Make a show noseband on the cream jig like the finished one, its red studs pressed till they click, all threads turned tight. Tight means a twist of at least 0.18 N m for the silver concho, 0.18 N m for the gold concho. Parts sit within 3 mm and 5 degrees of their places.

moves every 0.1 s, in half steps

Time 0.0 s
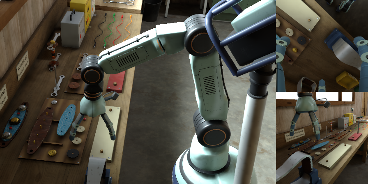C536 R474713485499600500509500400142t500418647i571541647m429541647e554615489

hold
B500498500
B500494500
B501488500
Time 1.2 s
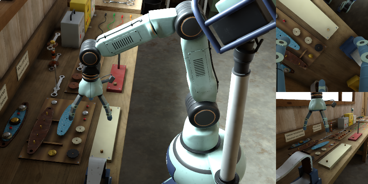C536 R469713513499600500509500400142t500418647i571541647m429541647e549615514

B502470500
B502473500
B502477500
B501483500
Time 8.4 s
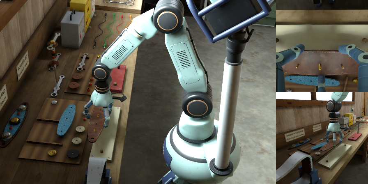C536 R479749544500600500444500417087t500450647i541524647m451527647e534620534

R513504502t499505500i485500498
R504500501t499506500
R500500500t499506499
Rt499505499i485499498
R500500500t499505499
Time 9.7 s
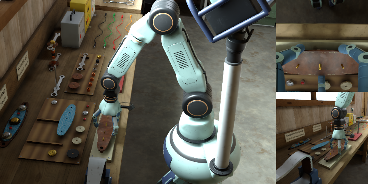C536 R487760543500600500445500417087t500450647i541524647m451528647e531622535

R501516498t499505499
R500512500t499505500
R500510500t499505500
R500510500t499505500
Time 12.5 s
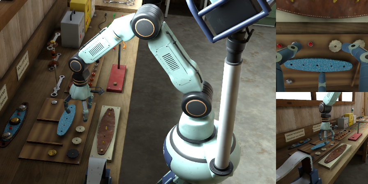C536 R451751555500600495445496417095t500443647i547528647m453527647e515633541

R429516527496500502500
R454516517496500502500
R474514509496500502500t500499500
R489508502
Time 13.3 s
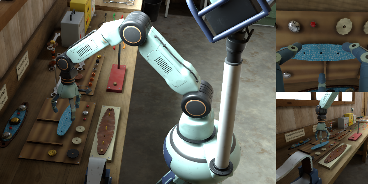C536 R440754558499600491445492417097t500443647i549528647m452528647e507641545

R502526501
R500538500
R500542500t500506500i497498500m504498500
R501536498
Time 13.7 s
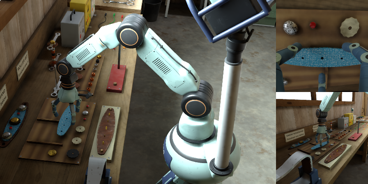C536 R440762559499600491445492417096t500444647i549528647m452528647e504644546

R500522500m504498500
R500512500t500503500i496498500m504498500
Rt500504500m504497500
Rt500504500i496498500m504497500
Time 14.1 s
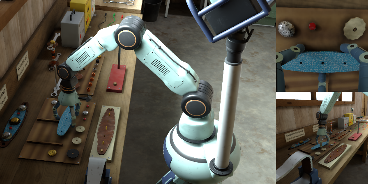C536 R440765559499600491445492417085t500450647i545526647m457525647e503646546

Rt500505500i496498500m504497500
Rt500505500i496498500m504498500
Rt500505500i496497500m504498500
Rt500499500i496497500m500500499
Rt500501500i498499500m502499500
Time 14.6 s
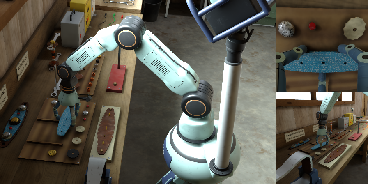C536 R440765559499600491445492417077t500454647i540523647m459524647e503646546

Rt500505499i495498499m507495499
Rt500509499i490495498m512493499
Rt500510499i488494498m513492498
Rt500508499
Ri491497498m513492497
Rm512492498
R500498500i492499499
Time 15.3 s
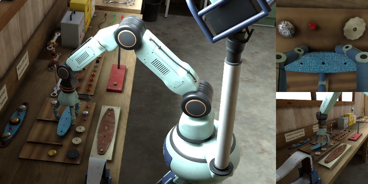C536 R440765559499600491445492417071t500458647i537519646m460523647e503646546

R500486500
R500472500
R506454499
R516442494503500499500i491500499
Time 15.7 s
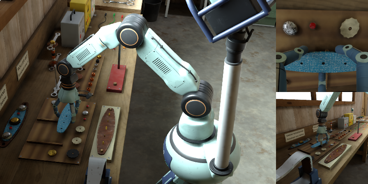C536 R440759559499600491445492417071t500458647i537520646m460523647e506643546

R539442485
R564454476503500499500
R582474471506500499500
R589490468506500499500
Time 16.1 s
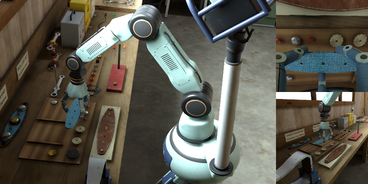C536 R453750554499600495445495417071t500458647i536520646m460523647e517631541

R589500468504500498500
R589502468504500498500
R579504472504500498500
R566506477504500498500
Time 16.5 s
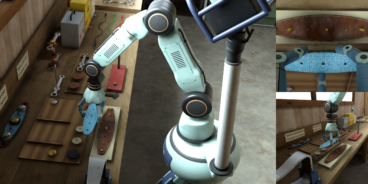C536 R472750548499600498445498417071t500458647i536520646m460523647e529623537

R548510482504500498500i491500498
R529510489503500499500
R513508495
R504502498
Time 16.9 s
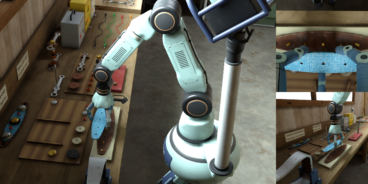C536 R479752545499600500445500417071t500458646i536521646m459523647e532621535

hold
hold
R510506500i492500499m513492497
R523512498501498498500
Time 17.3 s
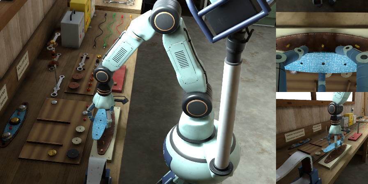C536 R481753545500600500445500417071t500458646i536521646m459523647e532621535

R533518498503498499500
R533522498
R523522498
R510522500
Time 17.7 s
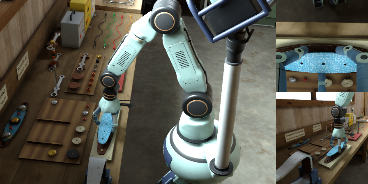C536 R487758545500600501445501416071t500458646i536521646m459523647e532621535

R503520499
R500516500i493500500
R500512500
R500510500
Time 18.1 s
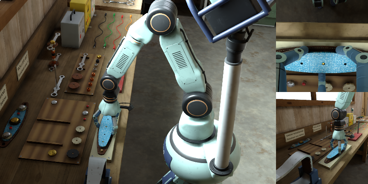C536 R487761545500600501445501416071t500458646i536521647m459523646e529623535

R500508500
hold
hold
R500502500502500501500t499503500i495501500m511494499
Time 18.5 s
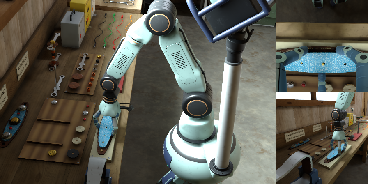C536 R487762545500600501445501416071t500458646i536521647m459523646e528624535

Rt499495502i505506502m501500502
Rt500476504i516510503m488507504
Rt500466501i531517501m474515501
Rt500467498i534519499m476514499
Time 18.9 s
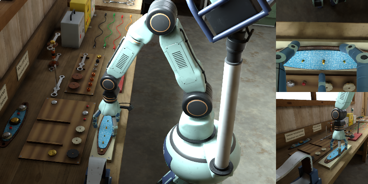C536 R487761545500600501445500416115t500431650i553531650m443533650e528623535

Rt500481496m483510497
Ri511506497m491505497
Rm495503498
Rt500499500
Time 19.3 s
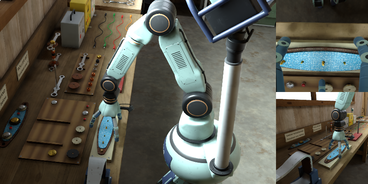C536 R487762545500600501445501416142t500419647i571541647m430540647e528624535

R500498500t500502501i497498500m502499500
R500488500t500515500i490494500m510494500
R500474500t500512500m510494500
R493466493t500510499i491495499m509495499
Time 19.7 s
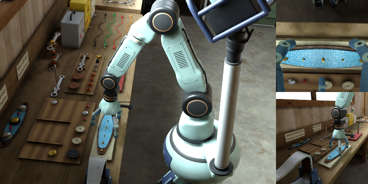C536 R486758544499600502445501416124t500431647i561535647m439535647e530622535

R483464482500504500500t500505499i491495499m509495499
R474474470500506500500t500505500i491495500m510494500
R467486463500506500500t500505500i490494500m511494500
R465496459498506499500t500506500i489494500m511494500
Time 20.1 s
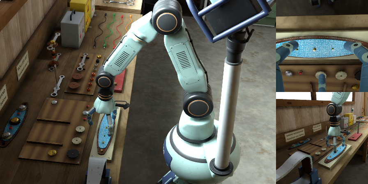C536 R481753538500600502442501419103t500436647i551529647m450529647e533621532

R463500458498508499500t500507500i490494500m511494500
R464500461499508502500t500508500i490494500m511494499
R464500461499508502500t500508500i490494496m510494495
R465500459500508500500t500509500i490494493m510494491
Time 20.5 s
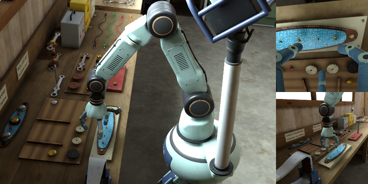C536 R473753529500600501437501422077t500446647i538522645m464521644e528623530

R463502458498508499500t500509500i491495491m506497494
R463500458497508501500t500510499i495497494m504498495
R465500459499510502500t500512493m501499498
R466500460500510500500t500510493m501499500
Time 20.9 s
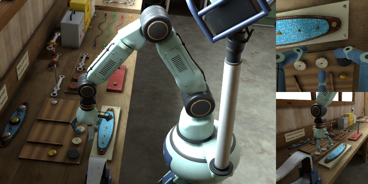C536 R465753520500600501432501427059t500459643i531518638m469518638e523626526

R465502459500508500500t500503501i496498498m504497498
R462506460499508502500t500500499i500500499m500500499
R465508462499508502500t500502498i499499500m501500500
R467514463499508502500t500505496i497498499m503499499
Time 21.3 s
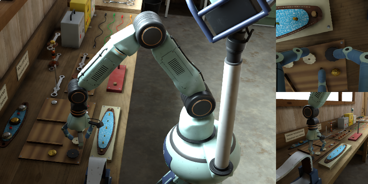C536 R457755511500600501427500431055t500463641i530517637m470517637e518630523

R468520462498506499500t500502496i501501501m499501501
R474524470498506499500m498501500
R482526480499506502500
R490518491t500500499
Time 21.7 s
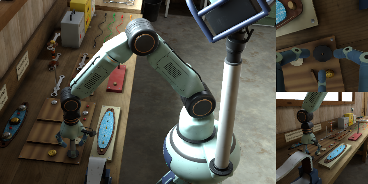C536 R452760505500600500424500435055t500464638i530518637m469518637e512636519

hold
hold
R500508500
R500520500
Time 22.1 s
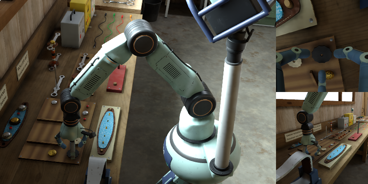C536 R452761505500600500424500435056t500464637i531518637m469518637e511637519

R500528500
R502532501t500502498i496498495m504497495
R500526500t500505495
R500518500i497498496m504497496
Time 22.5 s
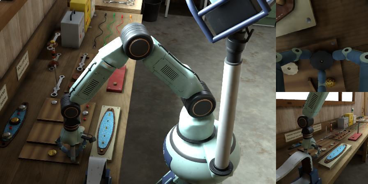C536 R452767505500600500424500435048t500467634i527516633m472516633e508640519

Ri497498499m504498499
Rt500499502i500499500m501500500
R500502500i497498499m503498499
Rt500502502i494496497m506497497
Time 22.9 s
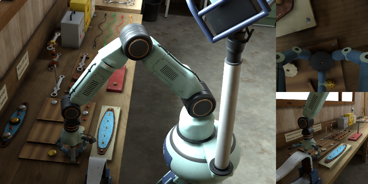C536 R452768505500600500424500435047t500467635i527515633m473515633e507640518

Rt500505500i493496497m507496497
R500500500t500505499i492496496m509496496
R500498500t500506496m508496497
R500486500i492496497
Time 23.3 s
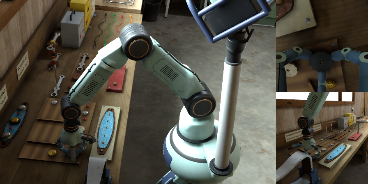C536 R452768505500600500424500435044t500468635i526514632m474514632e507640518

R502472501
R508452510500498500500
R516440523
R531450547
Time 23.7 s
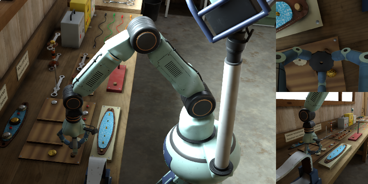C536 R455757508499600500425499434044t500468634i526515632m474515632e514634521

R546470572
R556484586
R557494587
R558500590
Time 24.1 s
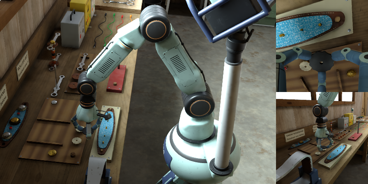C536 R467754527499600500425499434044t500468634i526515632m474515632e523627528

R556502586501498498500
R551504578
R543508565
R529510546
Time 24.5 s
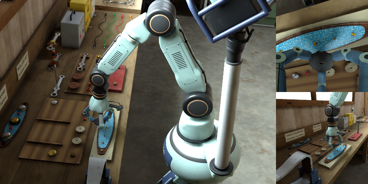C536 R477755543500600500425500433044t500469634i526515632m474515632e528624534

R519510530
R510508514
hold
hold
